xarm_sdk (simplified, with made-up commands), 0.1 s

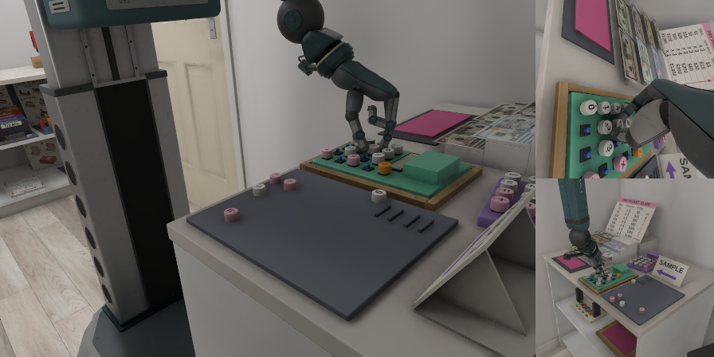R 523 195 817, 22 -22 -95, 70 71 0, 6, tips 15 31 124, 16 61 125, 6 44 63. Camera 880 -347 1041, -70 59 -40, 67 74 -7
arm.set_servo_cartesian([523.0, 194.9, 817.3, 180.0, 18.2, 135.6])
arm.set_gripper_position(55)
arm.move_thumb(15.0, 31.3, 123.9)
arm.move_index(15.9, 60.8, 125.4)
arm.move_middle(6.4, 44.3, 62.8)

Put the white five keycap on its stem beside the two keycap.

arm.set_servo_cartesian([522.5, 194.8, 817.6, 180.0, 18.3, 135.5])
arm.set_gripper_position(79)
arm.move_thumb(15.0, 28.7, 123.9)
arm.move_index(15.8, 63.2, 125.4)
arm.move_middle(6.3, 44.3, 63.5)
